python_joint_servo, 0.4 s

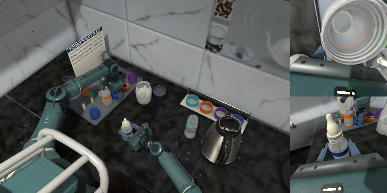R joints 67 7 -89 80 126 -19 119, 435 233 69, -1 97 -26, 100 1 0, 53. L joints 84 48 -90 48 90 -84 -6, 572 463 19, 1 -1 -100, 11 99 -1, 66. Torso joints 355. Base. Camera 88 -248 998, 45 45 -77, 69 -72 -2
right.servo_j([1.173, 0.129, -1.553, 1.403, 2.198, -0.330, 2.078])
right.gripper.move(0.053)
left.servo_j([1.465, 0.835, -1.563, 0.834, 1.578, -1.462, -0.109])
left.gripper.move(0.066)
torso.move(0.355)
base.move(0.000, 0.000, 0.000)

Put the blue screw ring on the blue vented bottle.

right.gripper.move(0.046)
left.servo_j([1.465, 0.834, -1.563, 0.833, 1.578, -1.462, -0.110])
left.gripper.move(0.050)
